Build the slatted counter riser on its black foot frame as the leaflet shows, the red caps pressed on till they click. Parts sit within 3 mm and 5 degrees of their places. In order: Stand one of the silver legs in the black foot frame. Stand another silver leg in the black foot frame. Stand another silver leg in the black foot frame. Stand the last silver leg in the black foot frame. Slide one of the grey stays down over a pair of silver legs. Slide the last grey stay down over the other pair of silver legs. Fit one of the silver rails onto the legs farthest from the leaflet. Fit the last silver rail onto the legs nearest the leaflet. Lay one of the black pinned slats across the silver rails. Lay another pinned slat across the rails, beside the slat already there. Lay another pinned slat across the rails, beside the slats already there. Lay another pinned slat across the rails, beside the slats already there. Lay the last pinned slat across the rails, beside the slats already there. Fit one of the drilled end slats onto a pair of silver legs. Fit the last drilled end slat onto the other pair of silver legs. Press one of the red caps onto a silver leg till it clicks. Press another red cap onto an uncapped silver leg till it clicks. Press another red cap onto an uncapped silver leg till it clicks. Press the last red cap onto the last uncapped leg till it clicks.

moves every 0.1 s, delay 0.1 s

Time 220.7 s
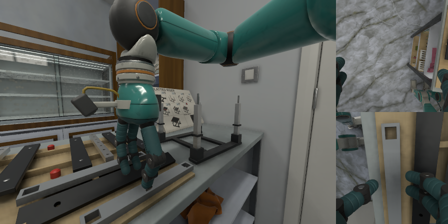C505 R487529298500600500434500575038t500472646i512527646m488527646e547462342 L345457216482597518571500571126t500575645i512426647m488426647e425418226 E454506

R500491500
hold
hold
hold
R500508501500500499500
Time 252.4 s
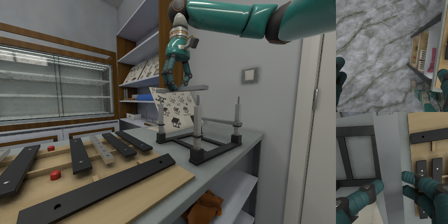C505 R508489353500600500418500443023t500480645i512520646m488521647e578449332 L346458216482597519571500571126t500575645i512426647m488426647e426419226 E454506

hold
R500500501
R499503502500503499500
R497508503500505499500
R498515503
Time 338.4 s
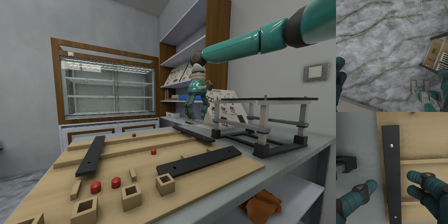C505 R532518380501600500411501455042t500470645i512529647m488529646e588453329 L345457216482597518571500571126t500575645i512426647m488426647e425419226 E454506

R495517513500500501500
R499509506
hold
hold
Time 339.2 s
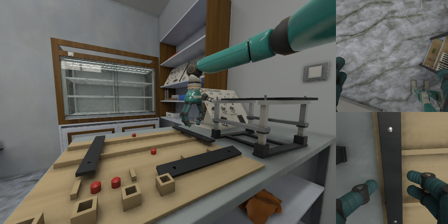C505 R529527385500600500411500455042t500470645i512529647m488529646e583456333 L345457216482597518571500571126t500575645i512426647m488426647e425418226 E454506

R500523500500500499500
R500520500
R501514500
R500507500
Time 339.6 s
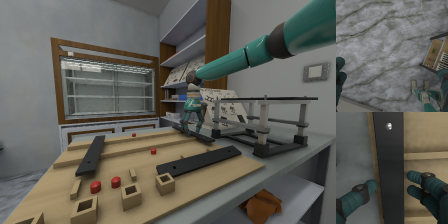C505 R529536384501600500411501455042t500470645i512529647m488529646e582458334 L345457216482597518571500571126t500575645i512426647m488426647e425418226 E454506

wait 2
R500500500
Rt500504500i500495500m500496500
Rt500505500m500495500
Ri500495500
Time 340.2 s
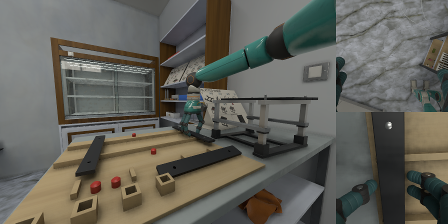C505 R530537384500600500411501455041t500471645i512528647m488529646e581459334 L345457216482597518571500571126t500575645i512426647m488426647e425418226 E454506

Rt500505500i500495500m500495500
Rt500499500i500499500m500495500
Rt500504499i500496499m500497499
Rt500510497i500493498m500494498
Rt500515495i500490497m500492497
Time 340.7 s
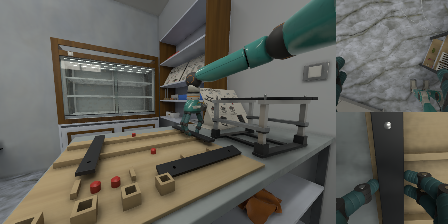C505 R529537384500600500411501455033t500474646i512524647m488524647e581459334 L345457216482597518571500571126t500575645i512426647m488426647e425418226 E454506

hold
Ri500489497m500490498
Rt500513496
hold
Rm500490497
R500498500
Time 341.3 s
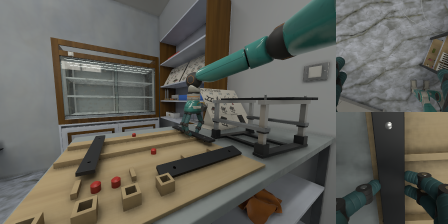C505 R530537384500600500411501455031t500476645i512524647m488524647e581459334 L345457216482597518571500571126t500575645i512426647m488426647e425418226 E454506

R500490500
R500478499
R503466496
R506457492
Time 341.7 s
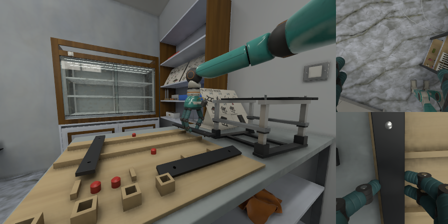C505 R530531384500600500411501455031t500476645i512524647m488524647e582457333 L345457216482597518571500571126t500575645i512426647m488426647e425418226 E454506

R510453488501500499500
R514452485501501498500
R518453484501502498500
R522455483501502497500
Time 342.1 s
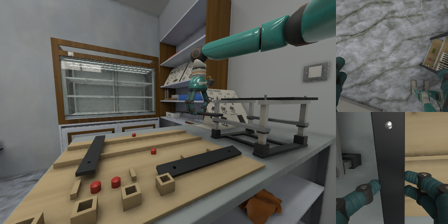C505 R535510379502600502410503456031t500476645i512524647m488524647e588452328 L345457216482597518571500571126t500575645i512426647m488426647e425418226 E454506

R527458483501501497500
R531461484501502497500
R537466485501502496500
R541472486501502496500
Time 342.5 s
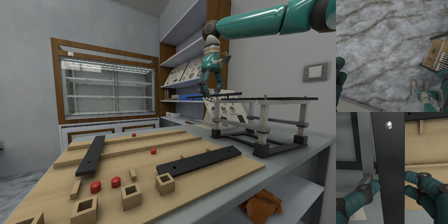C505 R547491372506600504409508459031t500476645i512524647m488524647e597447321 L345457216482597518571500571126t500575645i512426647m488426647e425418226 E454506

R545481487502503496500e524497475
R548490488502503495500e524499474
R546501489501503496500e522499472
R540510490501503496500e519499473
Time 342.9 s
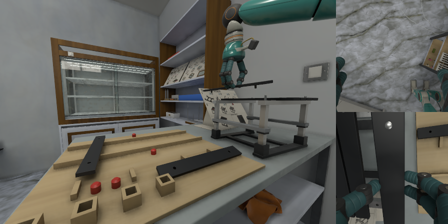C505 R567484366513599507409515462031t500476645i512524647m488524647e607446310 L345457216482597519571500571126t500575645i512426647m488426647e425419226 E454506

R527514493501502497500
R514513497
R505509499500500499500
hold
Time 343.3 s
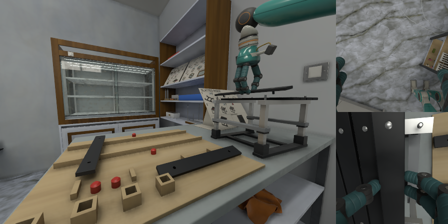C505 R578490363516598507408518465031t500476645i512524647m488524647e613445300 L345457216482597518571500571126t500575645i512426647m488426647e425418226 E454506

hold
R500499500
hold
R500502500501500501500
R500504499
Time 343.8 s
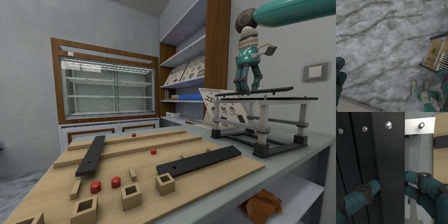C505 R578490363517598507408518465031t500476645i512524647m488524647e613445300 L345457216482597518571500571126t500575645i512426647m488426647e425419226 E454506

R500504499501500501500
R500504500501500502500
R500505500
R500505500
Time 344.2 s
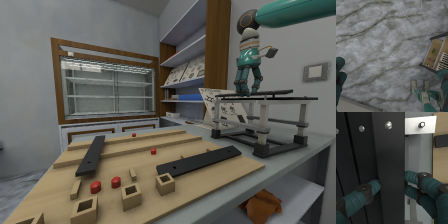C505 R578492363515599509408517465031t500476645i512524647m488524647e614445299 L345457216482597518571500571126t500575645i512426647m488426647e425419226 E454506

R500505500
R500505500
R500505500
R500505500
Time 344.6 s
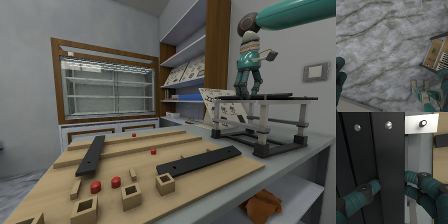C505 R578494363514599509408517465031t500476645i512524647m488524647e615445298 L345457216482597518571500571126t500575645i512426647m488426647e425419226 E454506

R500500500
hold
hold
hold
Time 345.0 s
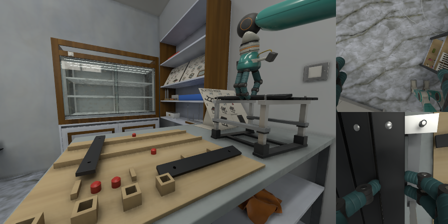C505 R578494363515599509408517465031t500476645i512524647m488524647e615445298 L345457216482597518571500571126t500575645i512426647m488426647e425419226 E454506

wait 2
Rt500508498i500493498m500493498
Rt500502500i500498500m500498500
Rt500499500i500501500m500501500
Rt500498500i500503500m500502500
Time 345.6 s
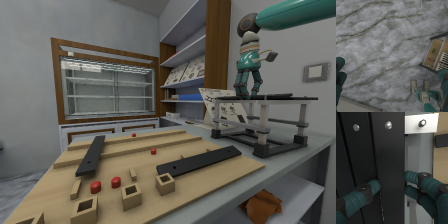C505 R578494363514599509408517465033t500475645i512524647m488525647e615445298 L345457216482597518571500571126t500575645i512426647m488426647e425419226 E454506

Rt500497500i500504500m500503500
Rt500497500m500503500
hold
hold
Rt500499500
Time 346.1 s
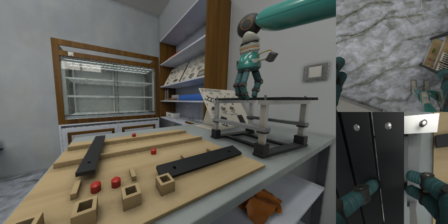C505 R578494363514599509408517465040t500471645i512528647m488528647e615445298 L345457216482597518571500571126t500575645i512426647m488426647e425419226 E454506

Rt500499500
hold
Rt500499500
hold
R500497500
R500489500
R497483499
R489484498
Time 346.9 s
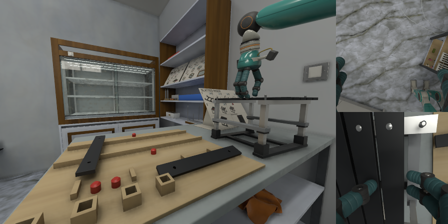C505 R578492363514599509408517465041t500470645i512528647m488528647e615445298 L345457216482597518571500571126t500575645i512426647m488426647e425419226 E454506

R478490496
R465497493499500501500
R456502492
R452505491499499501500
